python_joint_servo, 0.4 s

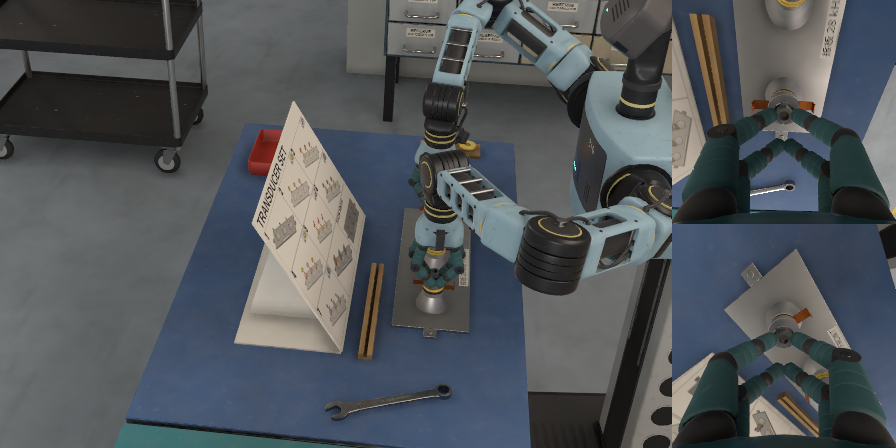R joints -55 146 60 120 -68 70 115, 381 -96 89, 0 0 -100, -76 65 0, 13, tips 19 -14 130, 19 14 131, -19 6 128, -19 -7 128. L joints 111 48 -107 121 -78 82 -113, 395 147 87, -1 0 -100, -100 5 1, 13, tips 19 15 130, 19 -15 131, -19 -6 128, -19 7 128. Torso joints 591. Base. Camera 565 1517 1164, 1 -82 -58, -100 -2 2
right.servo_j([-0.959, 2.554, 1.053, 2.092, -1.191, 1.215, 2.016])
right.gripper.move(0.013)
right.move_thumb(0.019, -0.014, 0.130)
right.move_index(0.019, 0.014, 0.131)
right.move_middle(-0.019, 0.006, 0.128)
right.move_ring(-0.019, -0.007, 0.128)
left.servo_j([1.940, 0.834, -1.868, 2.108, -1.366, 1.433, -1.967])
left.gripper.move(0.013)
left.move_thumb(0.019, 0.015, 0.130)
left.move_index(0.019, -0.015, 0.131)
left.move_middle(-0.019, -0.006, 0.128)
left.move_ring(-0.019, 0.007, 0.128)
torso.move(0.591)
base.move(0.000, 0.000, 0.000)

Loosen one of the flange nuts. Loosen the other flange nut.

right.servo_j([-1.043, 2.503, 1.160, 2.161, -1.261, 1.285, 0.948])
right.gripper.move(0.000)
right.move_thumb(0.019, -0.007, 0.128)
right.move_index(0.019, 0.003, 0.127)
right.move_middle(-0.019, 0.004, 0.127)
right.move_ring(-0.019, -0.004, 0.127)
left.servo_j([2.009, 0.803, -1.923, 2.162, -1.334, 1.390, -0.744])
left.gripper.move(0.000)
left.move_thumb(0.019, 0.007, 0.128)
left.move_index(0.019, -0.003, 0.126)
left.move_middle(-0.019, -0.002, 0.127)
left.move_ring(-0.019, 0.004, 0.127)
